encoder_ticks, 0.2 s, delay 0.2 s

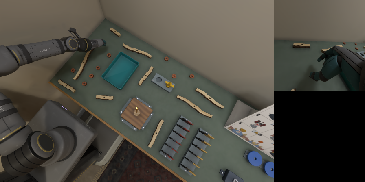R joints -68 61 -50 94 21 13 81, 578 207 65, 30 29 -91, 71 -71 1, 23, tips 13 15 104, 13 65 105, 5 37 62. Torso joints 572. Base. Camera 334 -223 729, 19 13 -97, 56 -83 0
1279,2747,1475,3120,2285,2191,2969,23,13,15,104,13,65,105,5,37,62,572,0,0,2048

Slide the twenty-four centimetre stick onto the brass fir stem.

1495,2562,1724,3216,2126,2006,2737,23,12,14,104,12,64,105,5,36,62,572,0,0,2048
